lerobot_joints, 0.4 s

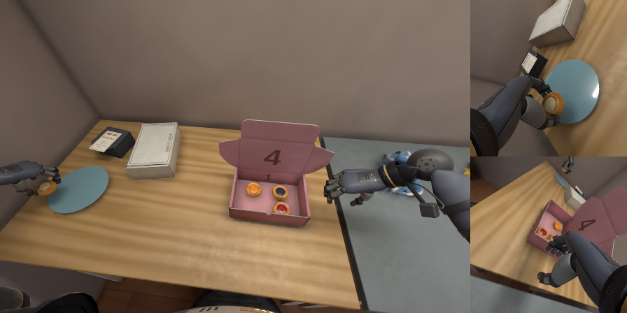R joints 6 58 -7 110 92 -81 -60, 406 -307 129, 1 0 -100, 15 99 0, 52, tips 15 13 124, 21 80 125, 4 81 125, -12 81 121, -27 83 109. L joints 37 85 -66 57 144 -45 -92, 433 680 88, 9 16 -98, -85 52 0, 48, tips 15 -14 125, 24 -78 126, 6 -76 125, -10 -40 64, -21 -39 57. Torso joints 748. Base. Head 3 50. Camera 127 4 655, 64 3 -77, 5 -100 0
{"right_j1.pos": 6.5, "right_j2.pos": 58.2, "right_j3.pos": -6.9, "right_j4.pos": 109.8, "right_j5.pos": 91.7, "right_j6.pos": -81.2, "right_j7.pos": -60.1, "right_grip.pos": 54, "right_thumb_x.pos": 14.7, "right_thumb_y.pos": 13.4, "right_thumb_z.pos": 124.1, "right_index_x.pos": 20.9, "right_index_y.pos": 80.1, "right_index_z.pos": 125.5, "right_middle_x.pos": 3.6, "right_middle_y.pos": 80.7, "right_middle_z.pos": 125.0, "right_ring_x.pos": -12.4, "right_ring_y.pos": 80.8, "right_ring_z.pos": 121.4, "right_little_x.pos": -27.5, "right_little_y.pos": 82.9, "right_little_z.pos": 109.3, "left_j1.pos": 37.4, "left_j2.pos": 84.7, "left_j3.pos": -66.1, "left_j4.pos": 56.9, "left_j5.pos": 144.1, "left_j6.pos": -45.3, "left_j7.pos": -91.6, "left_grip.pos": 50, "left_thumb_x.pos": 14.9, "left_thumb_y.pos": -14.2, "left_thumb_z.pos": 124.8, "left_index_x.pos": 23.7, "left_index_y.pos": -77.7, "left_index_z.pos": 125.9, "left_middle_x.pos": 6.4, "left_middle_y.pos": -76.5, "left_middle_z.pos": 125.4, "left_ring_x.pos": -9.6, "left_ring_y.pos": -40.0, "left_ring_z.pos": 63.8, "left_little_x.pos": -20.9, "left_little_y.pos": -39.3, "left_little_z.pos": 57.5, "t1.pos": 748.3, "forward.pos": 0.0, "left.pos": 0.0, "turn_left.pos": 0.0, "pan.pos": 3.0, "tilt.pos": 50.1}

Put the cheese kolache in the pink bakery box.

{"right_j1.pos": 6.5, "right_j2.pos": 58.2, "right_j3.pos": -6.9, "right_j4.pos": 109.8, "right_j5.pos": 91.7, "right_j6.pos": -81.2, "right_j7.pos": -60.1, "right_grip.pos": 54, "right_thumb_x.pos": 14.8, "right_thumb_y.pos": 14.3, "right_thumb_z.pos": 124.1, "right_index_x.pos": 20.9, "right_index_y.pos": 80.2, "right_index_z.pos": 125.1, "right_middle_x.pos": 3.7, "right_middle_y.pos": 80.9, "right_middle_z.pos": 124.8, "right_ring_x.pos": -12.4, "right_ring_y.pos": 80.5, "right_ring_z.pos": 121.4, "right_little_x.pos": -27.6, "right_little_y.pos": 82.7, "right_little_z.pos": 109.3, "left_j1.pos": 37.0, "left_j2.pos": 92.4, "left_j3.pos": -65.0, "left_j4.pos": 77.7, "left_j5.pos": 138.7, "left_j6.pos": -40.9, "left_j7.pos": -85.7, "left_grip.pos": 47, "left_thumb_x.pos": 14.9, "left_thumb_y.pos": -16.1, "left_thumb_z.pos": 124.7, "left_index_x.pos": 23.7, "left_index_y.pos": -76.1, "left_index_z.pos": 125.8, "left_middle_x.pos": 6.4, "left_middle_y.pos": -74.9, "left_middle_z.pos": 125.0, "left_ring_x.pos": -9.6, "left_ring_y.pos": -40.1, "left_ring_z.pos": 64.4, "left_little_x.pos": -20.6, "left_little_y.pos": -39.3, "left_little_z.pos": 57.3, "t1.pos": 748.3, "forward.pos": 0.0, "left.pos": 0.0, "turn_left.pos": 0.0, "pan.pos": 3.0, "tilt.pos": 50.1}
